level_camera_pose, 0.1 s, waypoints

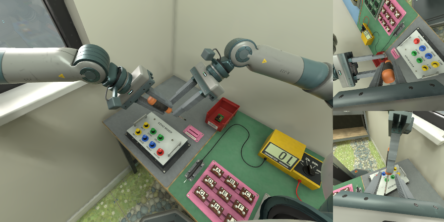R 29 389 356, -69 71 -16, -23 0 97, 50. L -6 383 349, 65 74 15, -72 67 -18, 29. Base. Head -12 49. Camera 628, 0 75 66, 100 0 0
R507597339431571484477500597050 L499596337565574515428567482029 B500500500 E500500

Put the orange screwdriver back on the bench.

R504600338431571483476500597050 L499596337564575515427566482000
